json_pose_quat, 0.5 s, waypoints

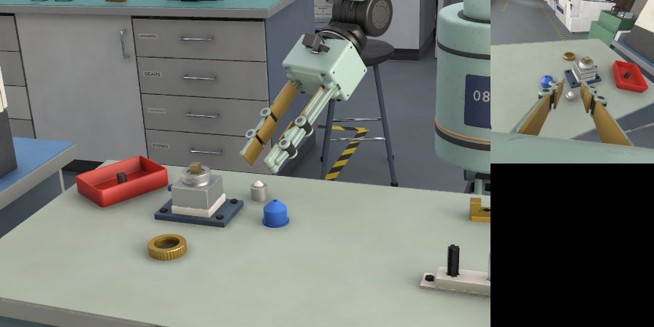R 676 -330 80, 75 -33 -57, -41 -91 -2, 47. Camera 1909 165 608, -85 -37 -38, -37 93 -6
{"arm": {"position": [0.676, -0.330, 0.080], "rotation": [0.090, 0.866, -0.192, 0.453], "gripper": 0.047}}

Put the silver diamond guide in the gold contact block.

{"arm": {"position": [0.688, -0.335, 0.035], "rotation": [0.103, 0.863, -0.199, 0.452]}}
